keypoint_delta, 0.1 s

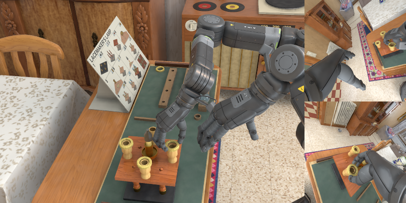R 15 781 789, 0 100 -1, -91 0 -42, 38, tips 16 19 125, 24 72 125, 7 72 125, -10 42 56, -22 42 51. L 140 562 579, 0 100 0, 100 0 4, 96, tips 15 12 123, 21 -106 124, 4 -106 125, -13 -107 122, -28 -104 102. Base. Camera 994, -4 61 79, 100 6 0

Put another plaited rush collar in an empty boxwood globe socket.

R500504501487501493514501506t500509499i499496499m500497499r500500500l500500500 L500500500 B500500500
